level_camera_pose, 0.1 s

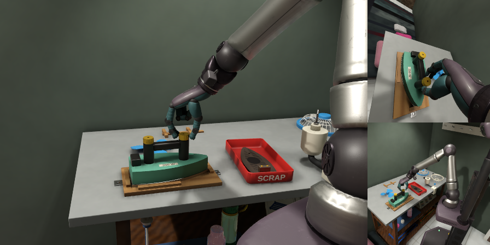R 5 298 785, 0 100 0, -95 0 32, 30, tips 15 24 124, 24 69 125, 7 69 125, -10 40 66, -22 39 60. Base. Camera 426, 0 32 95, 100 -1 0
R501574446500600500405500532030t500500500i500500500m500500500r500500500l500500500 B500500500

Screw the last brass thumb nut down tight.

R501574446500600500404500472030i500501501
